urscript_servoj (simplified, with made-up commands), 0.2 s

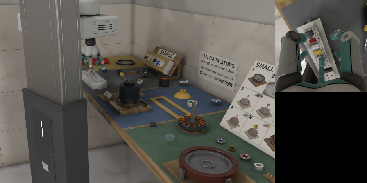R joints -48 53 116 -1 -2 145, 384 358 78, 16 18 -97, -10 -98 -19, 81, tips 0 -52 147, 49 -16 147, 31 43 146, -23 34 141, -52 -17 147. Torso joints 861. Base. Camera -742 -1060 544, 69 64 -32, 68 -73 2
servoj([-0.8342, 0.9221, 2.0201, -0.0111, -0.0431, 2.5282])
rq_move(124)
set_thumb([0.000, -0.052, 0.147])
set_index([0.049, -0.016, 0.147])
set_middle([0.031, 0.043, 0.146])
set_ring([-0.023, 0.034, 0.141])
set_little([-0.052, -0.017, 0.147])
set_torso([0.861])
set_base([0.000, 0.000, 0.0000])

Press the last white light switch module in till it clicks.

servoj([-0.8349, 0.9662, 2.0055, -0.0107, -0.0949, 2.5273])
rq_move(105)
set_index([0.049, -0.017, 0.147])
set_ring([-0.036, 0.047, 0.148])
set_little([-0.049, -0.016, 0.147])
set_torso([0.860])
set_base([0.000, 0.000, 0.0001])
